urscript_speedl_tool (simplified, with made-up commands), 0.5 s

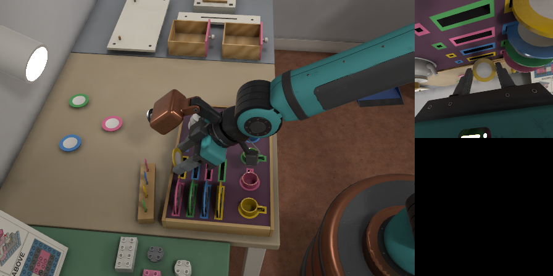R -58 667 502, -67 74 7, -9 0 -100, 51. Camera 731, 0 77 64, 100 0 0

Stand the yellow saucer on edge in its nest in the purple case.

speedl(in_tool([0.025, 0.000, -0.007, -0.01, 0.02, 0.00]), a=5)
rq_move(151)
